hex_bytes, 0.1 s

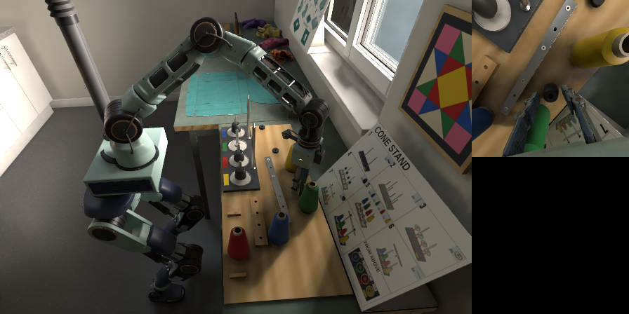R 195 678 598, -1 100 0, 56 0 83, 54. Base. Camera 727, -2 67 74, 100 3 0

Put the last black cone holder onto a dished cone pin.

8017FF7F8800800800CD5800800800
